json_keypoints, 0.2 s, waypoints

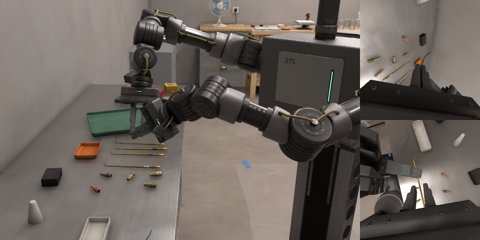R 587 -292 196, 36 28 -89, 66 -75 4, 18. L 617 -262 195, 32 -77 -56, 21 -52 83, 2. Camera 1188 543 606, -64 -69 -35, -73 68 0
{"right": {"points": [543.2, -325.6, 302.3, 574.4, -278.1, 195.0, 599.5, -306.5, 196.4]}, "left": {"points": [578.0, -170.5, 261.9, 619.0, -268.0, 204.2, 614.4, -256.7, 185.9]}}

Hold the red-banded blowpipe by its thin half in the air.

{"right": {"points": [539.9, -329.7, 311.9, 570.9, -282.0, 204.5, 596.1, -310.3, 205.9]}, "left": {"points": [577.5, -171.3, 261.8, 618.5, -268.4, 203.4, 614.3, -258.1, 186.8]}}
